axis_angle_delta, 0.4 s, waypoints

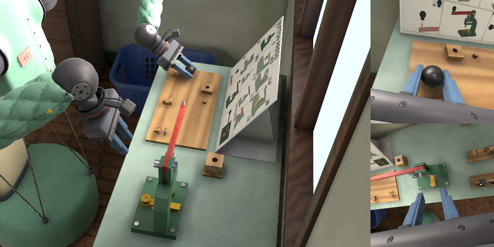R 624 -477 337, 37 14 -92, 5 -99 -13, 31. L 672 160 34, 83 -15 -53, -17 -99 0, 36. Base. Camera 870 -1140 1122, -11 69 -72, 98 19 3

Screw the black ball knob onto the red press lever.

right position: 0.0 0.0 0.0
left position: 0.1 -1.1 4.0; rotation: -0.86 0.49 -0.13 0.1; gripper: 2.6
base: 0.0 0.0 0.0
